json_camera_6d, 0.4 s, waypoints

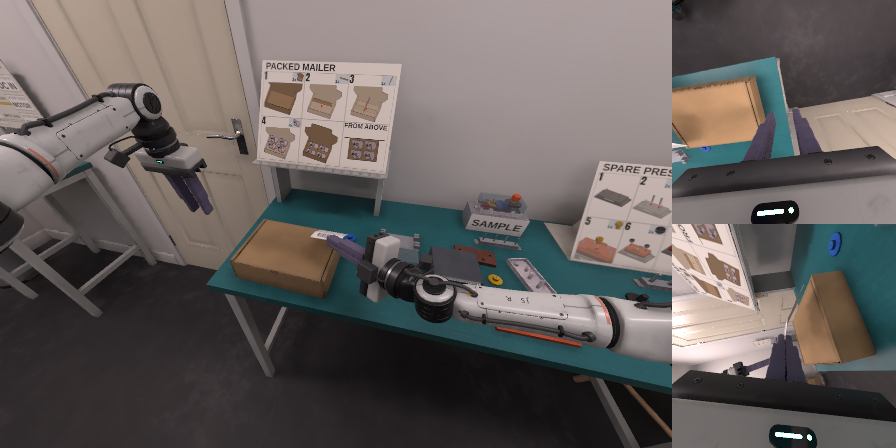R -7 41 574, -65 -32 69, -9 94 34, 0. L -352 -44 622, 4 68 73, -96 -17 21, 32. Base. Head 0 39. Camera 565, 0 -77 -64
{"right": {"position": [-0.007, 0.041, 0.574], "rotation": [0.751, -0.161, 0.641, -0.091, 0.935, 0.342], "gripper": 0.000}, "left": {"position": [-0.352, -0.044, 0.622], "rotation": [-0.264, 0.716, -0.647, -0.964, -0.170, 0.205], "gripper": 0.032}, "base": [0.000, 0.000, 0.000], "head": [0.008, 0.689]}

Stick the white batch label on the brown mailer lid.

{"right": {"position": [-0.127, 0.025, 0.598], "rotation": [0.757, -0.156, 0.635, -0.095, 0.935, 0.342], "gripper": 0.000}, "left": {"position": [-0.352, -0.043, 0.622], "rotation": [-0.264, 0.716, -0.647, -0.964, -0.169, 0.206], "gripper": 0.032}, "base": [0.000, 0.000, 0.000], "head": [0.008, 0.689]}
